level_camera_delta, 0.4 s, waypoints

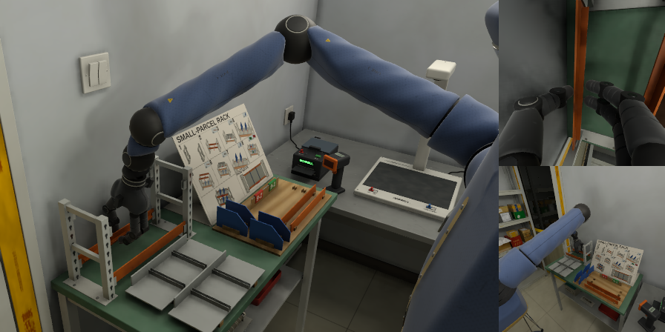R -306 718 1008, -25 96 13, 83 28 -49, 19, tips 0 -26 178, 15 15 176, -15 15 175. Base. Camera 769, 3 44 90, 100 -6 0

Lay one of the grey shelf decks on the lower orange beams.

R500498500500500500508t500498499i500511502m500512502 B500501500
